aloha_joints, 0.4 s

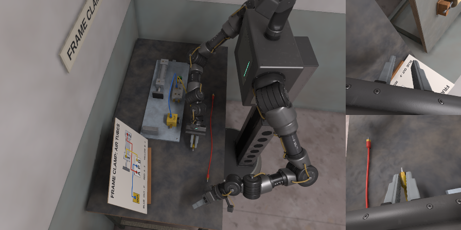R joints 42 -2 -96 83 -23 -31 -127, 336 220 56, 10 69 -72, 99 -14 0, 13. L joints -38 29 34 119 -28 -38 -26, 334 566 138, 70 27 -66, 55 38 74, 34. Torso joints 890. Base. Camera 450 846 1389, 0 -53 -85, -100 -1 0
[-0.666, 0.501, 0.587, 2.072, -0.490, -0.668, -0.460, 0.31, 0.736, -0.030, -1.684, 1.441, -0.393, -0.548, -2.214, 0.12, 0.890, 0.000, 0.000, 0.000]

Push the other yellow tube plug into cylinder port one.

[-0.665, 0.498, 0.585, 2.069, -0.486, -0.666, -0.466, 0.31, 0.829, 0.060, -1.549, 1.723, -0.651, -0.634, -1.970, 0.00, 0.891, 0.000, 0.000, 0.001]
